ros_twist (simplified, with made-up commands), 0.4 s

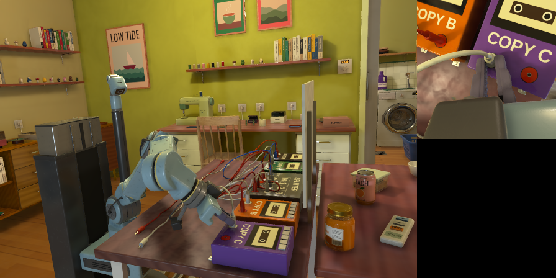R 627 -325 68, 62 38 -69, 51 -86 -1, 12. Base. Camera 853 -972 392, -37 91 -19, 93 36 -7

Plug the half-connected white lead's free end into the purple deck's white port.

twist: {linear: {x: -0.002, y: 0.002, z: 0.002}, angular: {x: -0.01, y: 0.01, z: -0.01}}
gripper: {position: 0.026}
cmd_vel: {linear: {x: 0.000, y: 0.000}, angular: {z: 0.000}}
